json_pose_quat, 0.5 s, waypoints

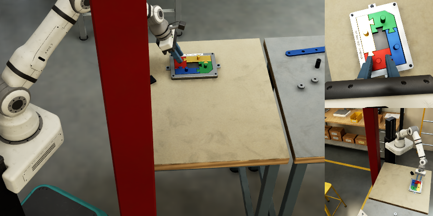R 670 -303 48, 19 -42 -89, -91 -41 0, 28. Base. Camera -724 -1061 1517, 57 35 -75, 50 -86 -2
{"arm": {"position": [0.670, -0.303, 0.048], "rotation": [0.131, 0.815, -0.528, 0.200], "gripper": 0.028}, "base": [0.000, 0.000, 0.000]}

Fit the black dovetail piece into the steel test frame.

{"arm": {"position": [0.616, -0.272, 0.093], "rotation": [0.144, 0.756, -0.614, 0.175], "gripper": 0.034}}
